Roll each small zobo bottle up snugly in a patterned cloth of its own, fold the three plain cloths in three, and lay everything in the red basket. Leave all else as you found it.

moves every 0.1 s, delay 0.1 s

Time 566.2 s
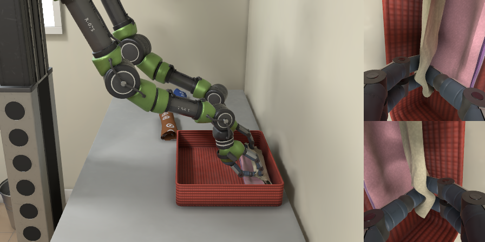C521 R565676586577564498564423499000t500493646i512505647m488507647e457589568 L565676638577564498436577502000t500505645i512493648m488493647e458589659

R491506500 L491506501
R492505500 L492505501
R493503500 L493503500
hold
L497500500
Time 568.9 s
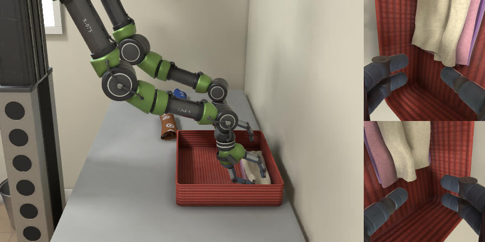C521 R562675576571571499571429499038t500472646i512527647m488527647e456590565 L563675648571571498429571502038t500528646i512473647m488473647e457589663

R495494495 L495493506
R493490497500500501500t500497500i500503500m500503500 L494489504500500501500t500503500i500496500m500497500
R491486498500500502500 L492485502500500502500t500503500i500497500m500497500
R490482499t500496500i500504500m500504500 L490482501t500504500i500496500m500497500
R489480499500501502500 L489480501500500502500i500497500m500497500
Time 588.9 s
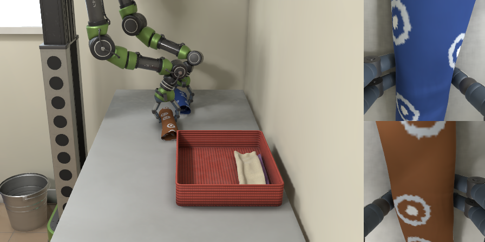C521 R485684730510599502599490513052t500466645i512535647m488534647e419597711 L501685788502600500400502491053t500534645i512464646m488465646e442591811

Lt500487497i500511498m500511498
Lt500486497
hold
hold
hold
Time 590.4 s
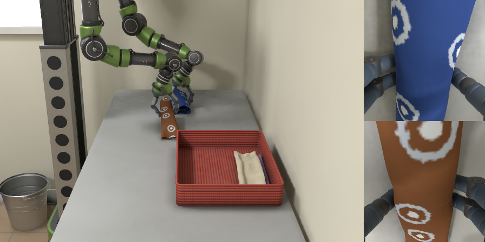C521 R485676730521598502597479512052t500465645i512535646m488534646e410597709 L501685788502600500400502491053t500534645i512464646m488465646e442591811

R498490500
R499494500
hold
hold
hold
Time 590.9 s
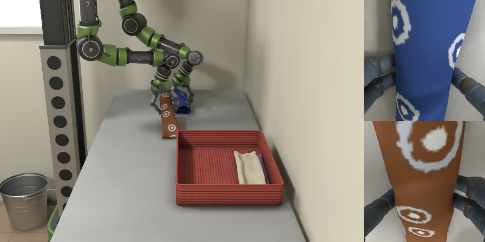C521 R485673730524597503596476511052t500465645i512535646m488533646e407597708 L501685788502600500400502491053t500534645i512464646m488465646e442591811

hold
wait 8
R499502502
R500506504
R500511505499499500500
R500514506
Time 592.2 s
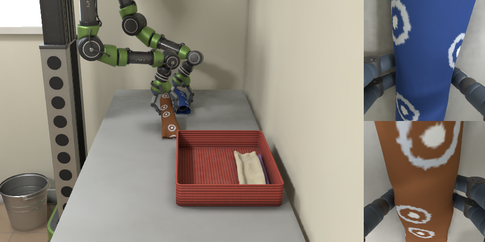C521 R485675731524597503596476511052t500465645i512535646m488533646e408597708 L501685788502600500400502491053t500534645i512464646m488465646e442591811

R500516506500499501500
R499516507
R497515507500500502500
R494514506500500502500
R492512505500500502500
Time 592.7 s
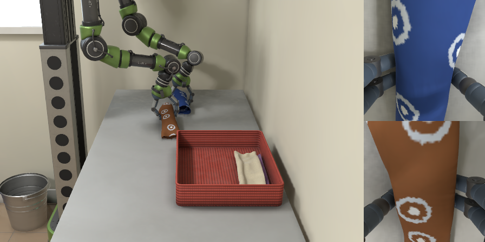C521 R485681733523597503597477512052t500465645i512535647m488533646e411597709 L501685788502600500400502491053t500534645i512464646m488465646e442591811

R490509504
R492505502500500501500
hold
hold
R497502500
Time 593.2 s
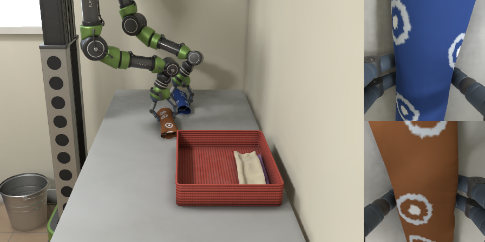C521 R483684735521598503597479512052t500466645i512536646m488535646e411597709 L501685788502600500400502491053t500534645i512464646m488465646e442591811

hold
hold
R498502500t500511498i500489498m500490498 Lt500488498i500510499m500510499
R499500500t500504500i500495500m500495500 Lt500495500i500505500m500504500
Rt500496501i500501500m500502500 Lt500503500i500499500m500498500
Rt500494501i500503500m500504500 Lt500506500i500497500m500496500
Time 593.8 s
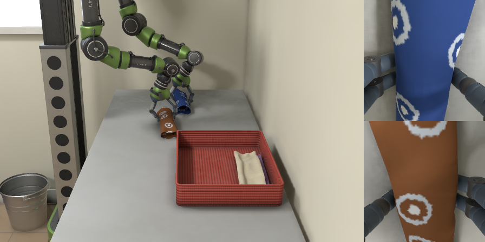C521 R483684735521598503597479512052t500466645i512536646m488535646e411597709 L501685788502600500400502491053t500534645i512464647m488465647e442591811

Rt500494500i500504500m500505500 Lt500506500m500496500
Rt500496500i500503500m500503500
Lm500499500
Rt500497500i500503500m500503500 Lt500503500i500496500m500497500
Ri500503500
Li500497500
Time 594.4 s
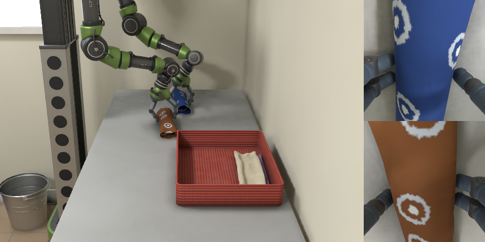C521 R483684735521598503597479512064t500459645i512540647m488540646e411597709 L501685788502600500400502491064t500542645i512460647m488460647e442591811

Li500499500
Rt500496500i500504500m500504500 Lt500504500i500497500m500496500
hold
Li500497500
Rt500499500 Lt500501500
Rt500499500i500501500m500501500 Lt500501500m500499500
R500500498500500501500 L499499502i500499500m500499500
R501500496500499503500t500499500i500502500m500502500 L499499504t500501500i500498500m500498500
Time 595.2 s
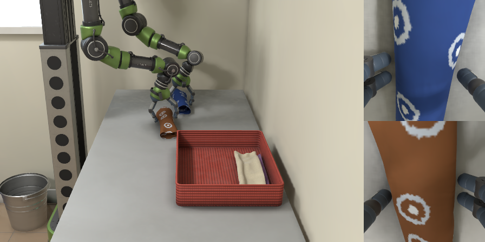C521 R483684735521598503597479512074t500454645i512545647m488545646e411597709 L501685788502600500400502491074t500546645i512455647m488455647e442591811

R501500494499498504500t500499500 L498500506t500501500
R501501493499498505500t500498500i500502500m500502500 L498500507t500502500i500498500m500498500
R501501492499498505500 L498500508
R501501492499498505500t500498500i500502500m500502500 L499499508t500502500i500498500m500498500
R500501493499498505500 L499499508
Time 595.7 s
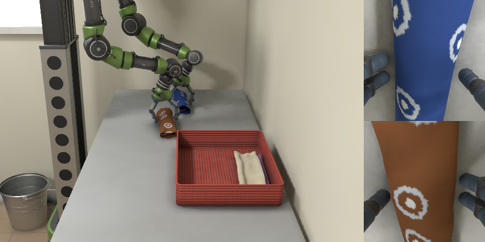C521 R484684733516599502598484514077t500452645i512547647m488547646e414597710 L501685790502600500400502491077t500548645i512453647m488453647e442592811

R500501493499498504500i500501500 L499499507i500499500
hold
hold
R499499499500500501500
hold
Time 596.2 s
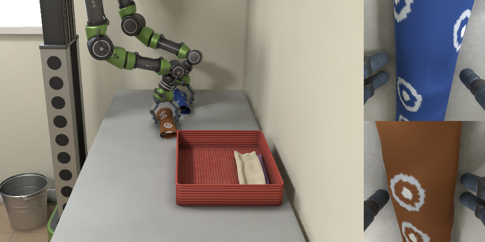C521 R484685730511599502598489516080t500451645i512548647m488548646e417597711 L501685793502600500400502491080t500549645i512452647m488452647e441592812

hold
hold
R499500500500501500500t500502500i500498500m500498500 Lt500497500i500502500m500502500
Rt500508500i500494500m500493500 L500500500t500491500i500506500m500506500
R500500500500502500500t500505500i500495500m500495500 Lt500495500i500505500m500505500
Ri500497500 Lt500497500i500503500m500503500
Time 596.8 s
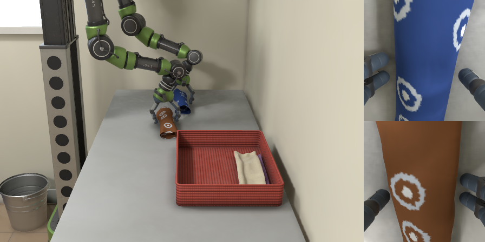C521 R484685730510599502598490516075t500453645i512546647m488546646e418597711 L501685793502600500400502491075t500546645i512454647m488454647e441592812

Rt500511499i500491500m500491500 Lt500489499i500509499m500509499
Rt500501500i500499500m500499500 Lt500500501i500501500m500501500
Lt500502500
Rt500498500i500499500m500500501 Lt500502500i500500501m500500501
Ri500498500m500499500 Li500502500m500502500
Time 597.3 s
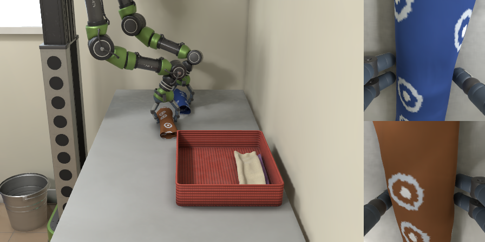C521 R484685730510600502598490514064t500460645i512541647m488540646e418597711 L501685793502600500400502491064t500541646i512459647m488459646e441592812

Ri500499500m500499500 Lt500496500i500505500m500505500
Rt500507499i500495499m500495499 Li500502500m500502500
Rt500503500i500497500m500497500 Lt500489499i500507499m500507499
Rt500507500i500494500m500494500 Lt500497500i500503500m500502500
Rt500514498i500489499m500488499 Lt500492499i500507499m500507499
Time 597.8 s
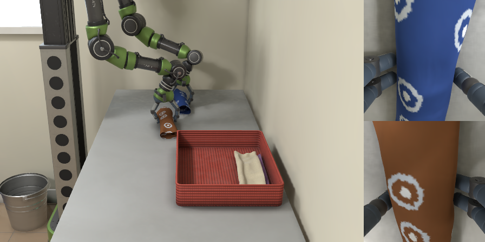C521 R484685730510600501598490514057t500463645i512537646m488537646e418597711 L501685793502600500400502491056t500537645i512463647m488463647e441592812

Rt500515497i500488498m500488498 Lt500491498i500509499m500508499
Rt500517496i500486497m500487497 Lt500486497i500512498m500512498
Rt500510499i500490499m500491499 Lt500487497m500511498
Rt500516497i500486498m500487498 Lt500481495i500516497m500515497
Rt500521494i500482496m500483496 Lt500478494i500518496m500517496
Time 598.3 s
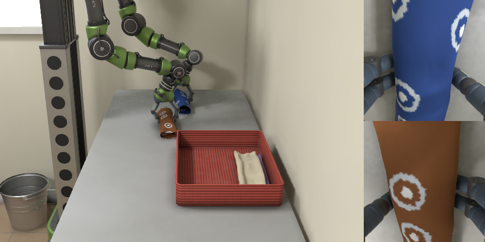C521 R484685730510600501598490514052t500466645i512535646m488534646e418597711 L501685793502600500400502491052t500534645i512465646m488465646e441592812

Rt500522494i500481496m500482496 Li500519496
Lm500518496
Rt500522494
hold
hold
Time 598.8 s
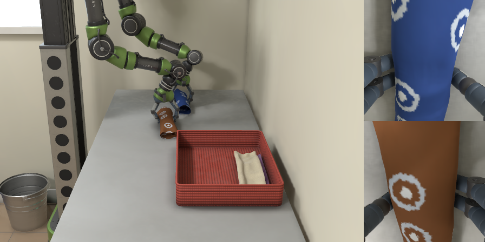C521 R484685730510600501598490514051t500466645i512535646m488534646e418597711 L501685793502600500400502491052t500534645i512465646m488465646e441592812

hold
hold
hold
hold
hold
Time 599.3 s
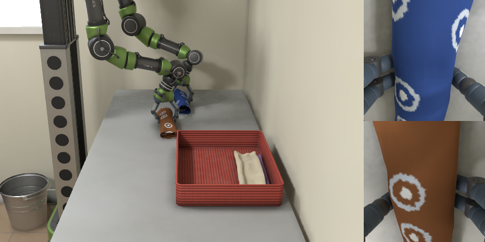C521 R484685730510599502598490514051t500466645i512535646m488534646e418597711 L501685793502600500400502491051t500534645i512465646m488465646e441592812

hold
hold
hold
hold
hold
hold
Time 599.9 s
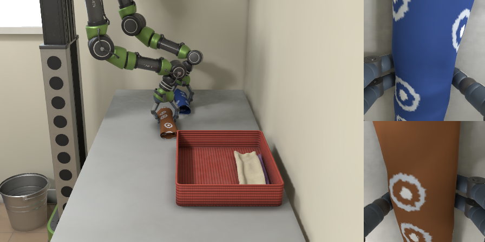C521 R484685730510600501598490514051t500466645i512535646m488534646e418597711 L501685793502600500400502491051t500534645i512465646m488465646e441592812

hold
hold
R498496500500500498500 L499496500500500499500
R498493500 L499493500500500498500
R498491500500500497500 L499490500500500497500
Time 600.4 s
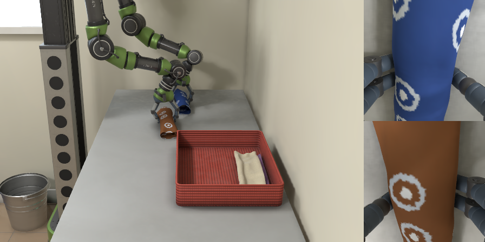C521 R484685730511599501598489514051t500466645i512535647m488534646e418597711 L501685793502600500400502491051t500534645i512465646m488465646e441592812

R499489500501500497500 L498489500500500497500
R499489501501500496500 L498489500500500497500
R499488501 L498489500501500497500
R499491500 L499492500
L500493500
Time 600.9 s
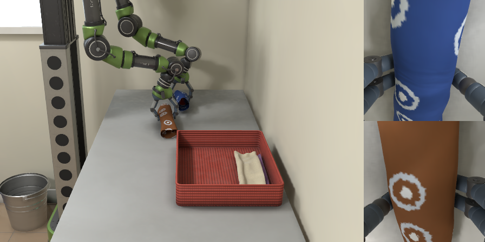C521 R484681730514599502598485514051t500466645i512535647m488534646e414597710 L501681793506600500401506491051t500534645i512466646m488465646e437593813

R499497500500500499500
R499498500 L499497500
hold
hold
hold
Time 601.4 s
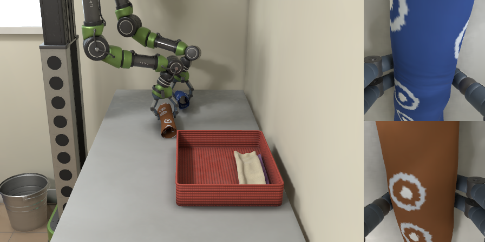C521 R484680730515599502598485514051t500466645i512535647m488534646e413597709 L501680793506600501401507491051t500534645i512466646m488465646e436594813

hold
hold
hold
hold
hold
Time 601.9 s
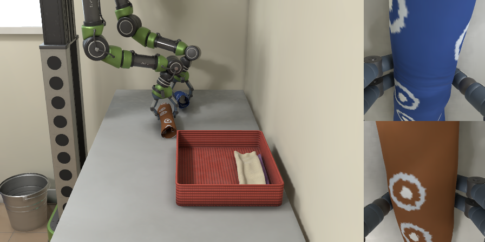C521 R484680730515599502598485514051t500466645i512535647m488534646e413597709 L501680793506600501401507491051t500534645i512466646m488465646e436594813

hold
hold
hold
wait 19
L498501500
L496504499
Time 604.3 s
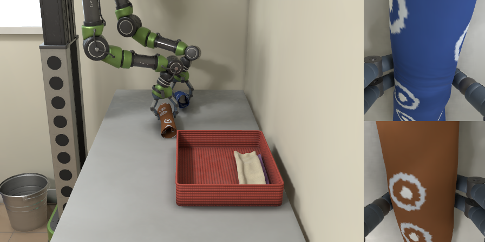C521 R484680730515599502598485514051t500466645i512535647m488534646e413597709 L501680793506600501401507491051t500534645i512466646m488465646e436594813

L495507498
L494507498
L493507498
L493508498m500518497
Lt500484497i500513498m500514498
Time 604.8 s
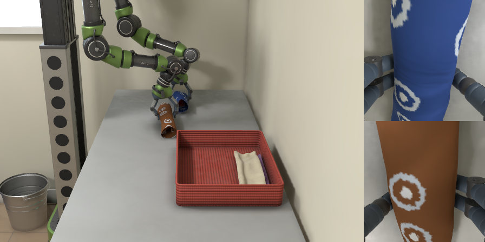C521 R484680730515599502598484514051t500466645i512535647m488534646e413597709 L499683792507600501401507491051t500534645i512466646m488465646e435594813

Lt500496500i500503500m500504500
Lt500505500i500496500m500496500
Lt500507500i500495500m500495500
Lt500507500i500495500m500495500
Lt500504500m500497500
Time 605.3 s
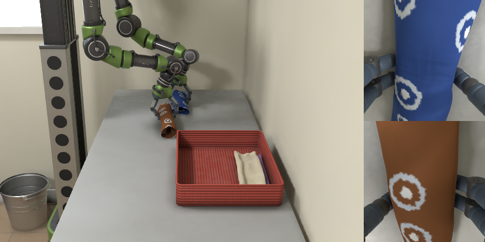C521 R484680730515599502598484514051t500466645i512535647m488534646e413597709 L499684791507600501401507491059t500539645i512462646m488462646e435594813

Lt500501500i500499500m500499500
Lt500502500i500497500m500497500
hold
Lm500498500
hold
Lt500503500i500497500m500497500
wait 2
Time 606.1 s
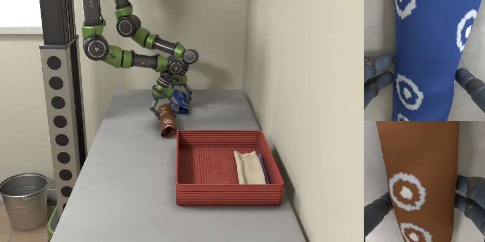C521 R484680730515599502598484514051t500466645i512535647m488534646e413597709 L498684792507600501401507491069t500544645i512457646m488457646e435594813

hold
L499500501
L499500505499500501500
L498500509499500502500t500501500i500499500m500499500
L498500513499500504500
L498500514500500504500
L499500510500500503500
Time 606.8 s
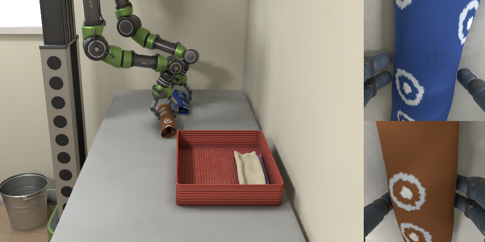C521 R484680730515599502598484514051t500466645i512535647m488534646e413597709 L498684794505600500401505491073t500546645i512456646m488455646e436594814

hold
L499499502
hold
hold
hold
Lt500495500i500503500m500503500
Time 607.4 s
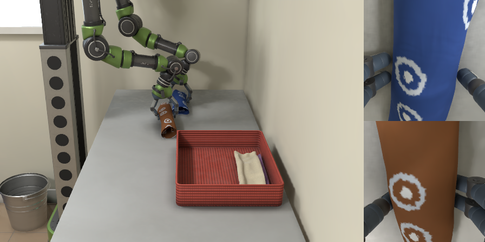C521 R484680730515599502598484514051t500466645i512535647m488534646e413597709 L498685796502600500400502491073t500546645i512455646m488455646e437593814

L500500500t500487500i500510500m500510500
Lt500479498i500516499m500516499
Lt500476495i500519497m500519497
L500499500t500479495i500518497m500518497
Lt500486497i500513498m500513498
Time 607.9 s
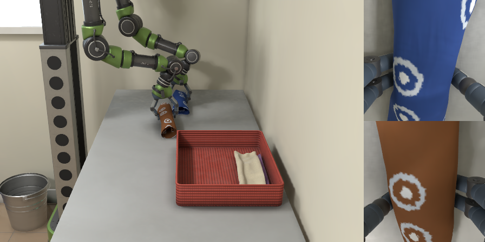C521 R484680730515599502598485514051t500466645i512535647m488534646e413597709 L498685796502600500400502491053t500534645i512464646m488464646e437593814

Lt500485497i500514498m500514498
hold
Lt500480495i500518497m500518497
Lt500479495i500519497m500519497
hold
Lt500479494
Li500519496m500519496
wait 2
L499496500500500499500
L499493500500500498500
L499490500500500497500
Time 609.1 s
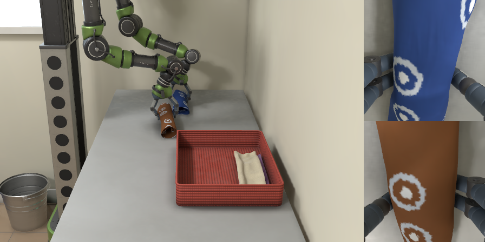C521 R484680730515599502598485514051t500466645i512535647m488534646e413597709 L498684796502600500400502491053t500534645i512464647m488464647e437593814

L498489500500500497500
L498489500500500497500
L498488500501500497500
hold
hold
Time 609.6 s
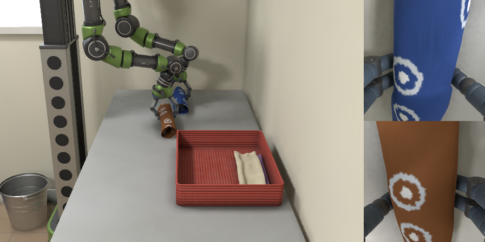C521 R484680730515599502598484514051t500466645i512535647m488534646e413597709 L498681796506600501401506491053t500534645i512464647m488464647e433594815

hold
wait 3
R500495500500500499500 L499496500500500499500
R501492500500500498500 L500494500500500498500
R502488500500500497500 L501491500500500496500
R504484499501501496500 L502488500500501494500
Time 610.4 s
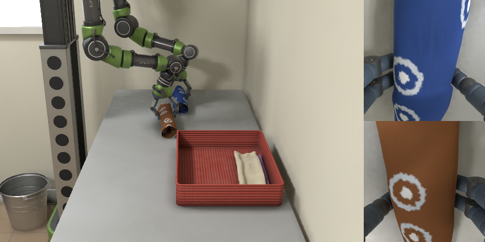C521 R484680730516599502598484514051t500466645i512535647m488534646e412597709 L498680796507600501401507491053t500534645i512464647m488464647e432595815

R506480499501502495500 L504485501500501493500
R509476498501502494500 L505482501500501492500
R511475498501502493500 L507479501501501491500
R514474498500502493500 L509477501501501490500
R516476498500503493500 L512477502501501491500
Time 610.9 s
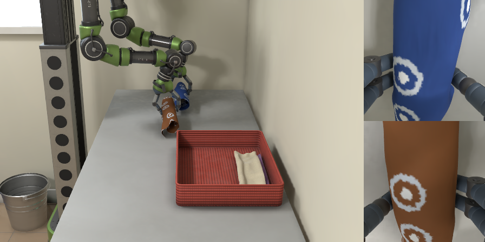C521 R488672729523597503597477512051t500466645i512535647m488534646e410597708 L501674796516599501402517492053t500534645i512464647m488464647e427596816

R518477498500503494500 L514477502500501492500
R519478498501503494500 L516478502500501492500
R521479498501503495500 L516479502500501493500
R522480498500503495500 L518479502500501493500
R522481497500503495500 L518480503501501494500
